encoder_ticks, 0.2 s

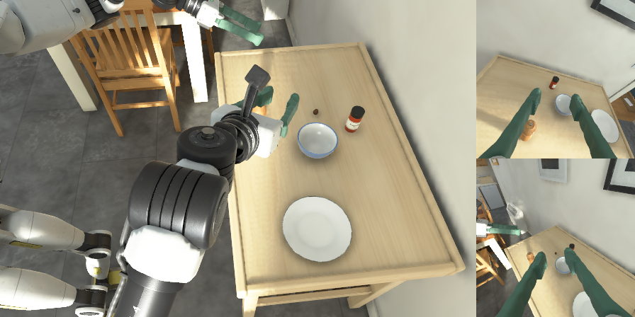R joints 112 25 -59 94 -55 -13 -90, 707 31 1333, 54 74 -41, 83 -55 10, 34. L joints 71 52 -16 112 -69 -38 -69, 715 393 1205, 87 -15 -47, -5 -98 20, 55. Torso joints 486. Camera 592 -379 1796, 5 54 -84, 99 -10 -1
3326,2334,1381,3119,1421,1899,1022,34,2857,2640,1864,3317,1258,1615,1265,55,486

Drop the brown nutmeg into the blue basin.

3325,2301,1373,3036,1448,1887,1012,34,2982,2575,1789,3210,1183,1562,1287,55,486
